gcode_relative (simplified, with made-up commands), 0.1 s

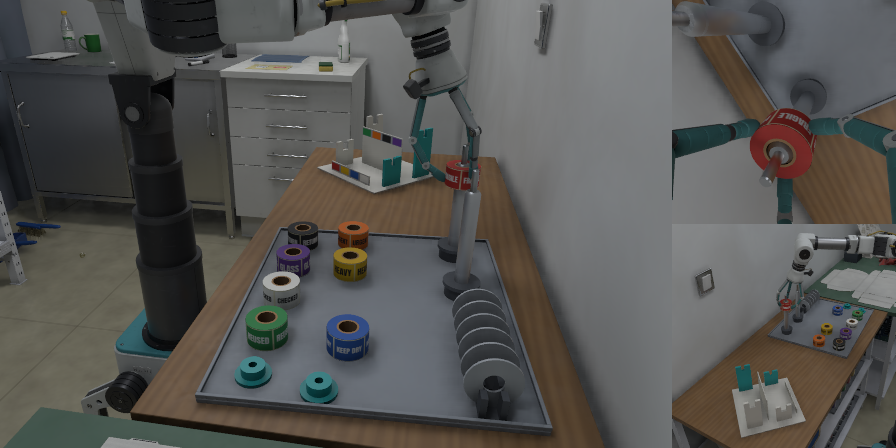R 688 -219 177, 32 0 -95, -48 86 -16, 53, tips 0 -32 199, 28 17 199, -29 18 199. Base. Camera 604 -1086 466, -14 90 -42, 99 16 1

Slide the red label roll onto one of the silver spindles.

G91 G1 X-0.3 Y0.3 Z-19.2 A0.0 B0.0 C0.0 S38.1
